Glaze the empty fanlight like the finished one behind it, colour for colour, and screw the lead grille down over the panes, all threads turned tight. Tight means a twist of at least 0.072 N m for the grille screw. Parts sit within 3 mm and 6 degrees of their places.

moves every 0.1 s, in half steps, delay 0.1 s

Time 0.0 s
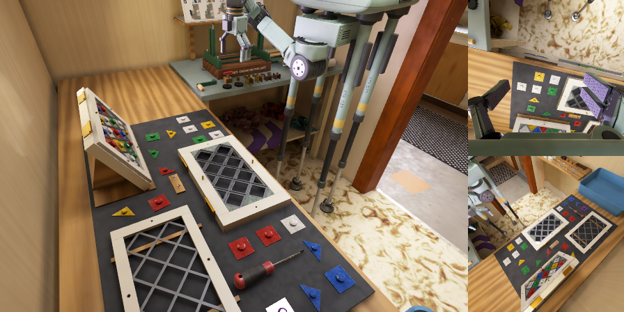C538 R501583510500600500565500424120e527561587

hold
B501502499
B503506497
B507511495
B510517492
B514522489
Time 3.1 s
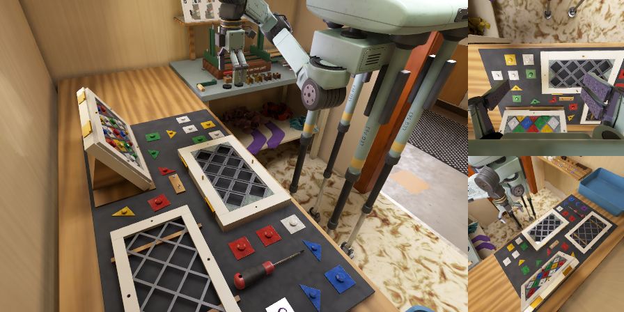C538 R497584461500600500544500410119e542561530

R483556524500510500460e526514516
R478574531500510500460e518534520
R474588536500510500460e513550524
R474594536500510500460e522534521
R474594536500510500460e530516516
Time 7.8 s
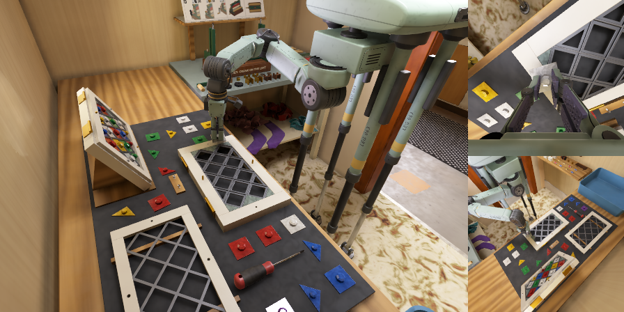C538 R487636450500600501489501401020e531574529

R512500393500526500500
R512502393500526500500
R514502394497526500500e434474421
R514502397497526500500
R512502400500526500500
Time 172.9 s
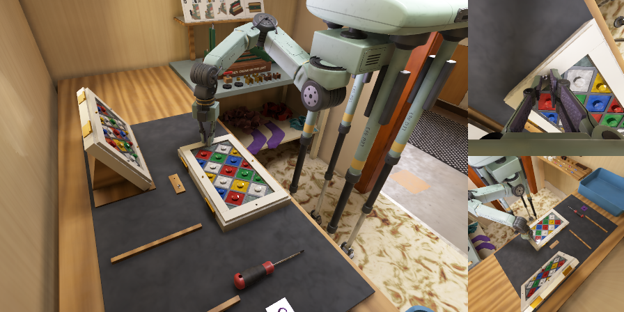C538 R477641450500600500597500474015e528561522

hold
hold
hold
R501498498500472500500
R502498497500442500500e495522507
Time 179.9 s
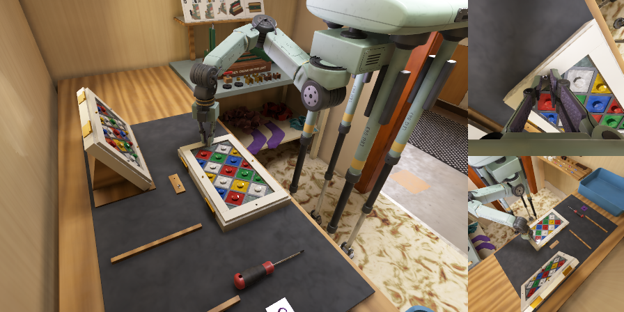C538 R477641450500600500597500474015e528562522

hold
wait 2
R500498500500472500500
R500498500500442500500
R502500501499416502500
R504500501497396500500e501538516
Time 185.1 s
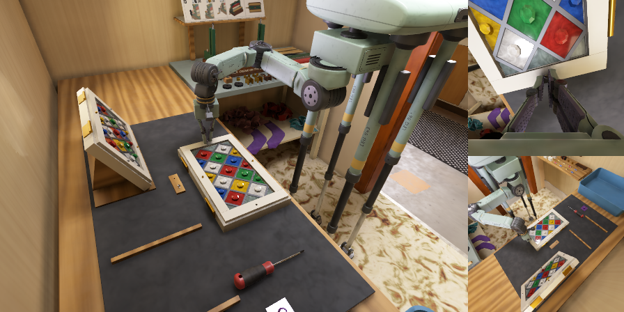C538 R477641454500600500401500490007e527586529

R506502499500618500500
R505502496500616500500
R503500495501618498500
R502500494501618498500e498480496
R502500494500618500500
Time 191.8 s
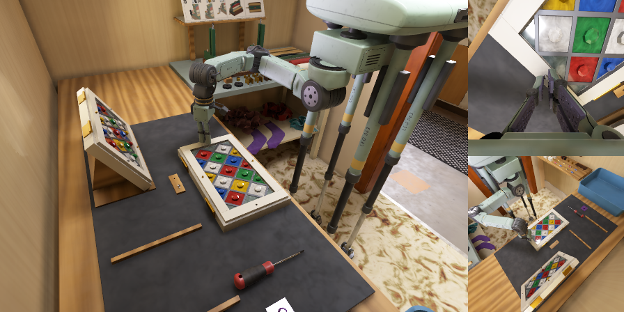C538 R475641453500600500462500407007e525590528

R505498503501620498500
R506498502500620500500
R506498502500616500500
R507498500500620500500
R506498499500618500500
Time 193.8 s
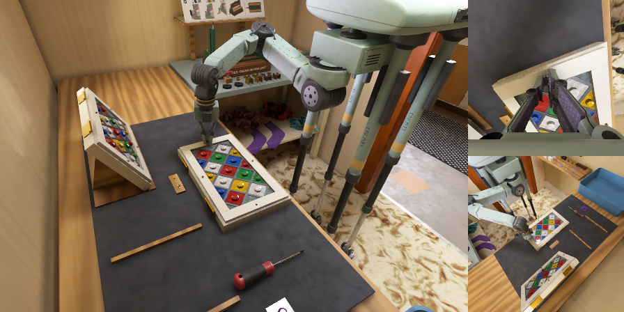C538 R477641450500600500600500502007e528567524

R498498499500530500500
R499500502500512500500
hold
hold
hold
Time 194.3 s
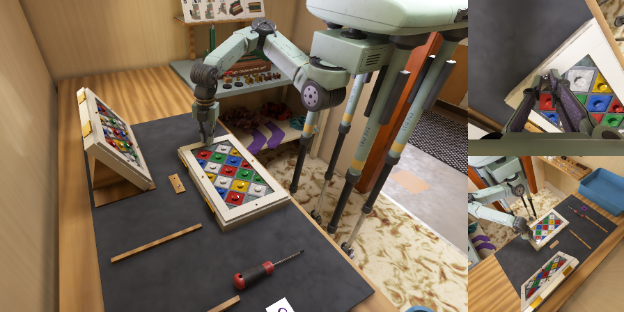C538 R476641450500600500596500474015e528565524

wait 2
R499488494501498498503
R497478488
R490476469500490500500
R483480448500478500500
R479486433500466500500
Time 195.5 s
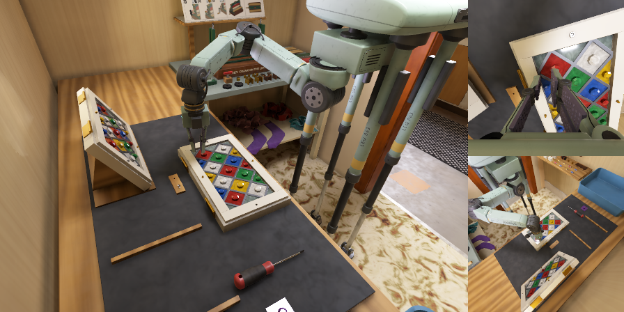C538 R469636427501600501591499541018e507569506

R478502430499394502500
R478504430499398502500
R478508428499412502500
R477510432499436502500
R480518434500456500500
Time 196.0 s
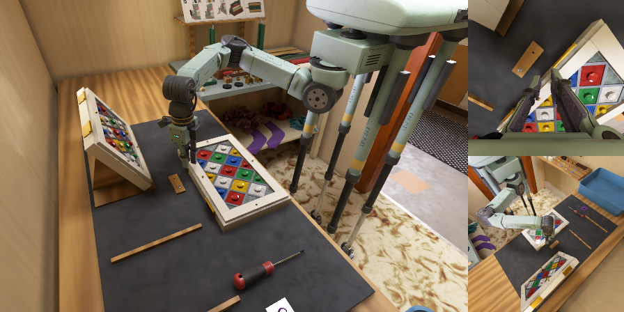C538 R463636410501600500531499595018e498574493

R482526443500470500500
R488528462499480502500
R494526484499488502500
R500518497
R500508500
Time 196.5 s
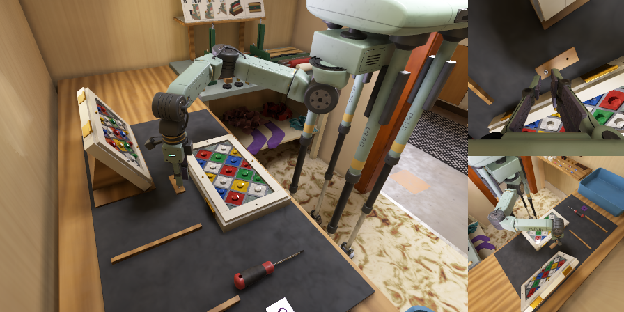C538 R459643397501600501504499600018e492579481

R500504500
hold
hold
hold
R497506500
R494514501497500500500
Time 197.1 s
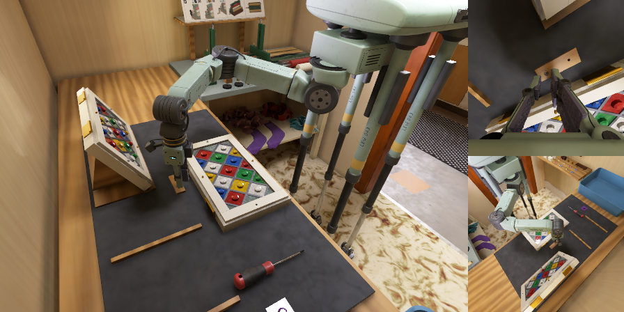C538 R459644397500600500503500600018e492579481

R497516500
R499514502500500500500
R500508500
R500506500
hold
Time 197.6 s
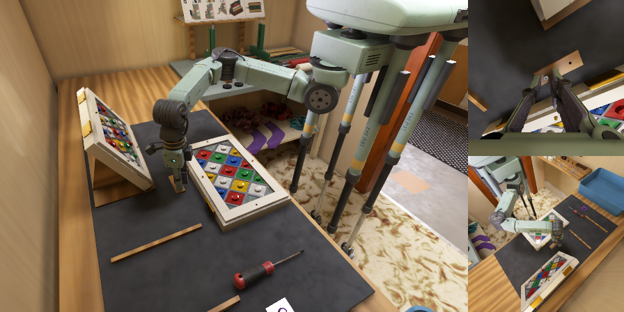C538 R459647397500600500503500600018e491581482

R500500500500500500482
hold
hold
hold
hold
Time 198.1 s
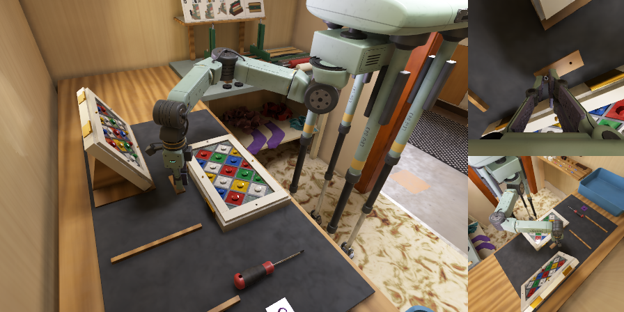C538 R459647397500600500503500600008e491581482

hold
hold
hold
hold
hold
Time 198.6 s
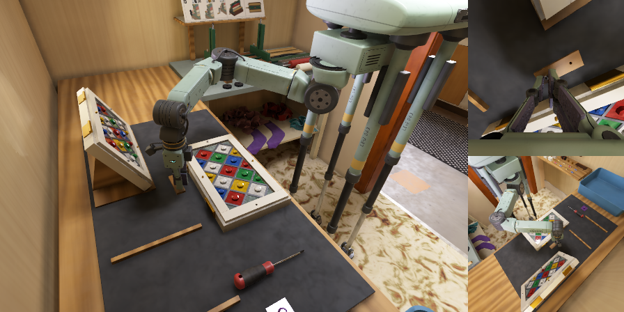C538 R459647397500600500503500600007e491581482

R500498500
R500494500
R500486500
R500482500
R502478501
R503474500500498500500
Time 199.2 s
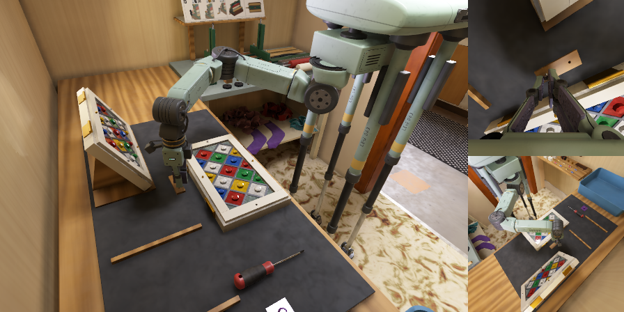C538 R459645397500600500503500600007e492580482

R507466497500490500500
R511462495500480500500
R517466493500468500500
R524470487500454500500
R529474487500430500500e496506492
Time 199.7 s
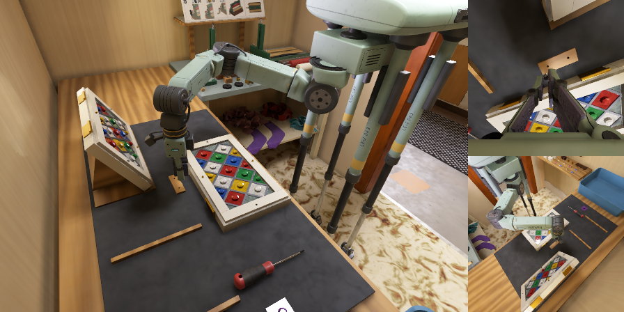C538 R461636397500600500489500599007e492576482

R532478486500408500500e496510495
R535484486500398500500
R536486484500392500500
R536490484501394498500
R538494485501394498500
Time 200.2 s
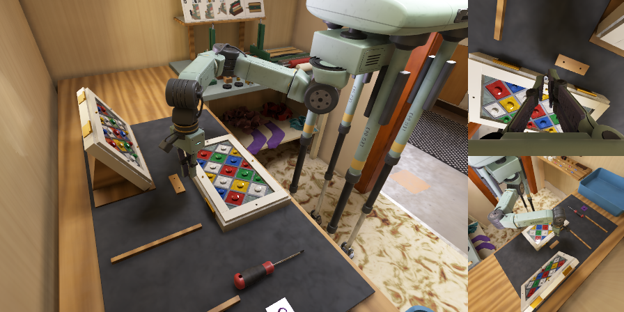C538 R471630392500600500414500551007e491578480

R539496483500394500500
R539496483500394500500
R539496483498394499500
R540498482498392499500
R537500482500396500500
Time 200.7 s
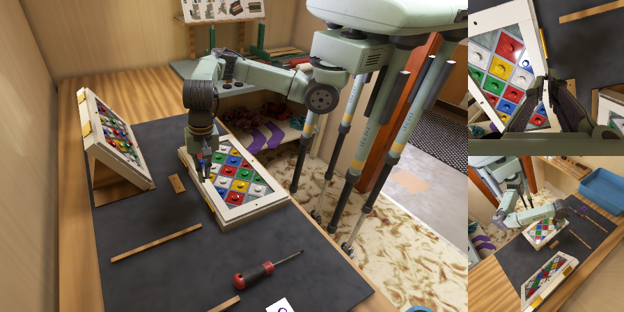C538 R481629388500600499410500457007e490581477

R539500483501394498500
R539500483501392498500e497490483
R539500483500392500500e498488486
R538500485498396499500e496502485
R539500483498394499500e494514481
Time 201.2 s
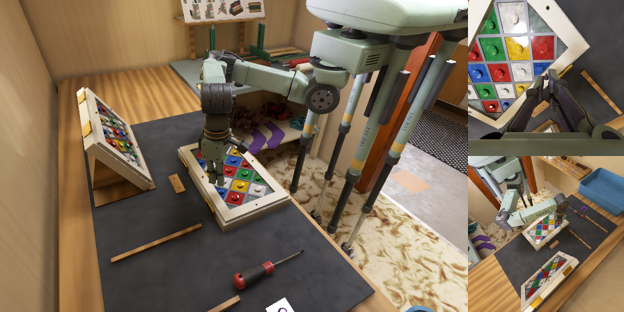C538 R491629384500600500476500403007e489581473

R537500482500396500500
R537500482500394500500e498488479
R538502485500396500500e500482483
R538500485498396499500
R539500483498392499500
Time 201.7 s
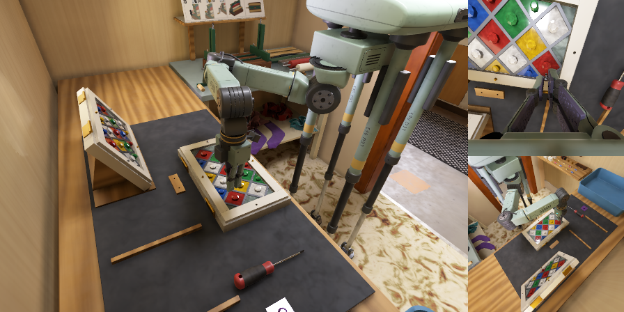C538 R501629379500600500567500426007e488580468

R539502483500396500500
R539504483500414500500
R537504482500438500500
R537506482500456500500
R536508484500468500500
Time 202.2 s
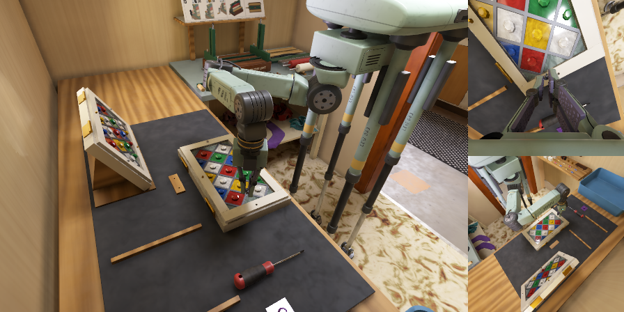C538 R511630375500600500600500500007e487585460

R531512488500480500500
R523516492498490499500
R511514495498496499500
R504508498500498500500
R500504500
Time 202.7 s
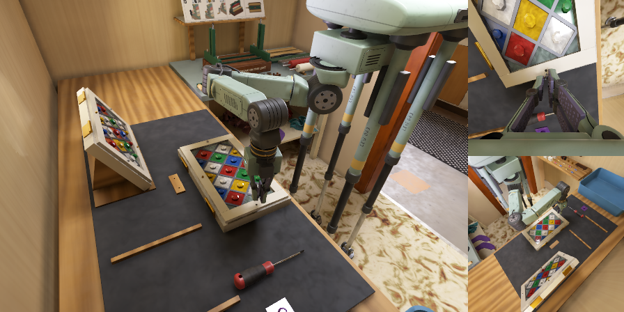C538 R518633372500600500598500517007e486586455

hold
hold
hold
R500502500
R500508500
R500512500
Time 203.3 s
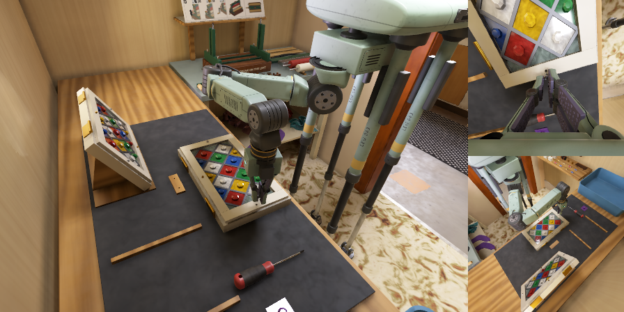C538 R518634372500600500598500518007e486587455

R500512500
R500510500
R500508500
R500506500
R500506500
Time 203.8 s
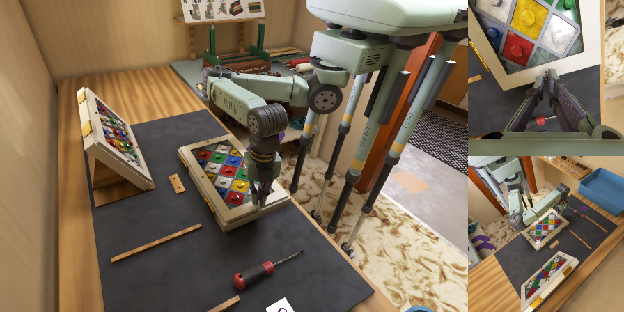C538 R518637372500600500598500518007e486588455

R500508500
R499510502
R499514502
R500500500
hold
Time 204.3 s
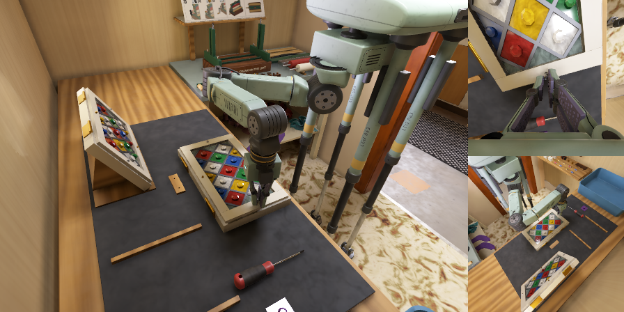C538 R518638372500600499598500518007e486589456

hold
hold
hold
hold
R499498502
R500496503
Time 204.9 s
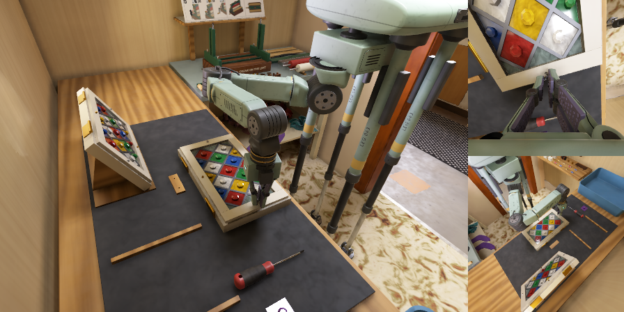C538 R518638372500600500598500518007e486588456

R500496503
R499498502
hold
R500504500
R500508500
R500510500
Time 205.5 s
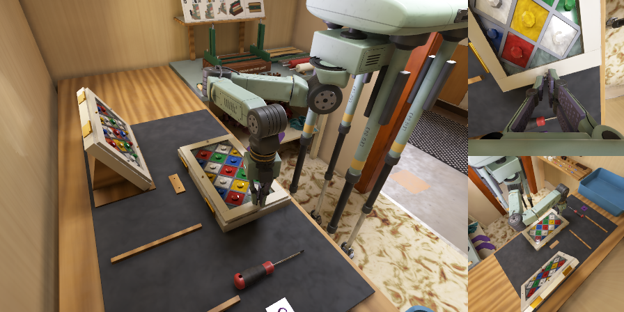C538 R518637372500600500598500518007e486588456

R500510500500498500500
R500512500
R500510500
R500508500
R500508500
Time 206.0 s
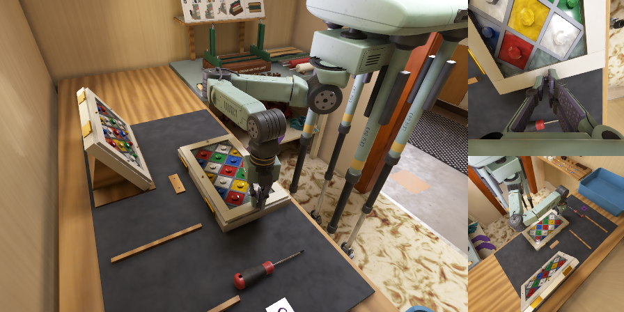C538 R518640372500600500598500519007e486590456

R501498498
R500496500
hold
hold
hold
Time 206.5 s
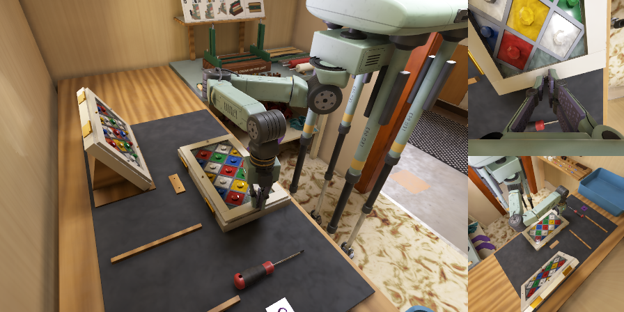C538 R518640372500600500598500518007e486590456

hold
R498504499501528498500
R497504498501560498500
R496504499500586500500
R494502501502604501500
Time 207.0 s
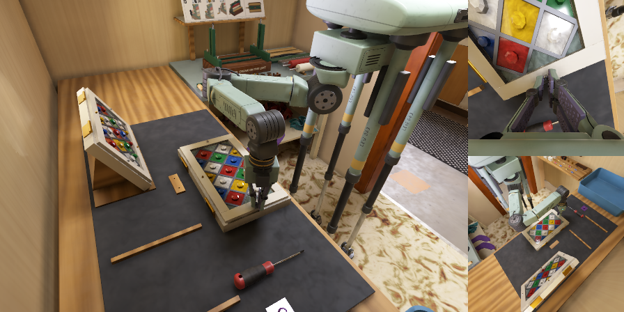C538 R518640372501600500600499497007e486589456

R493502503502614501500
R493502503500614503500
R495502504500618503500
R494502505502618501500
R495502507502620501500
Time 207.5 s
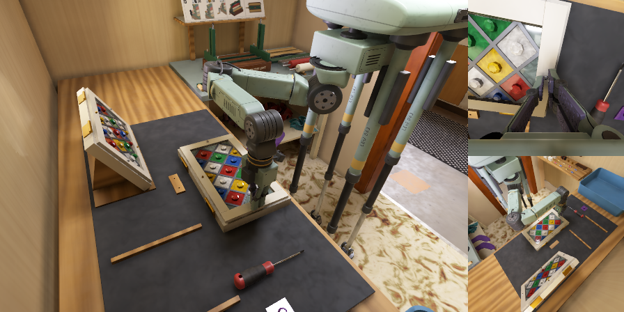C538 R517640373501600500551500414007e486584458

R497502508500618503500e503482510
R498502506500616503500e503486507
R500500507502616501500
R500502507502618501500
R503502507502618501500
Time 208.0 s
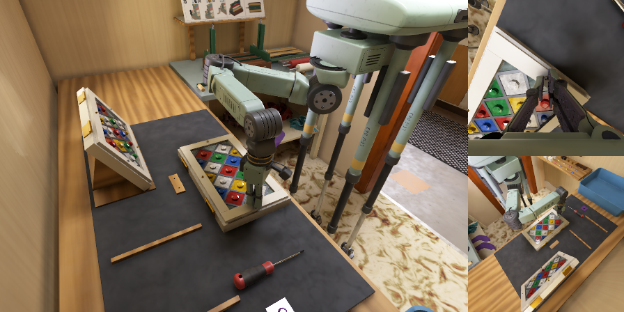C538 R517641374501600500447500415007e487579460

R503500507502620501500
R504500505503618500500
R505500503503618500500
R505502503503618500500
R506502502503616500500
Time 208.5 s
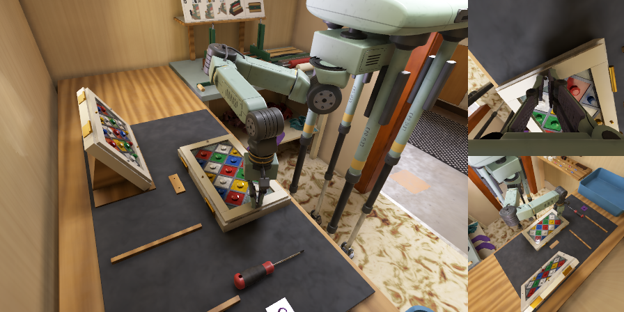C538 R518641375501600499400501508007e489571461

R504502501503618500500
R506502499503620500500e501492491
R504502498503616500500e498506489
R504502498503616500500
R502502497503618500500e499504492
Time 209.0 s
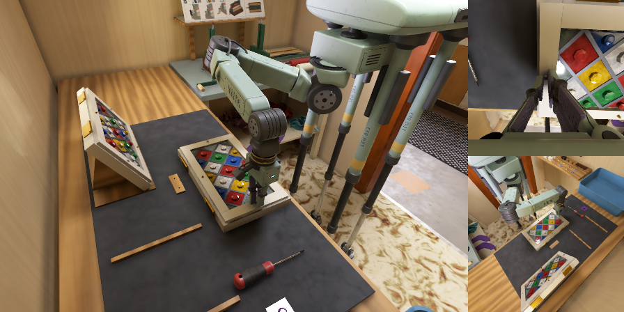C538 R519641374500600500460500592007e490566459

R501502496503620500500e497508490
R501502496503616500500
R499502494500602500500
R498502496500586500510
R500502497500556500507
